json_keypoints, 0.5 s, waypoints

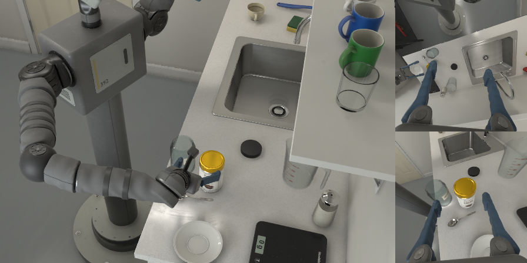R 564 -90 159, -23 77 -60, 96 29 0, 110. L 323 241 538, 0 0 -100, 0 100 0, 124. Camera 1121 -766 1276, -43 52 -73, 76 65 2
{"right": {"points": [591.9, -181.9, 231.3, 502.1, -108.7, 159.2, 626.3, -71.1, 159.5]}, "left": {"points": [323.3, 241.5, 658.0, 323.4, 313.2, 537.8, 323.4, 169.2, 538.1]}}

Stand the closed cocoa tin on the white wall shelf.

{"right": {"points": [557.2, -226.7, 99.5, 495.5, -107.1, 89.3, 619.2, -107.2, 89.3]}, "left": {"points": [323.5, 241.2, 658.0, 323.5, 313.1, 537.9, 323.5, 169.1, 538.0]}}
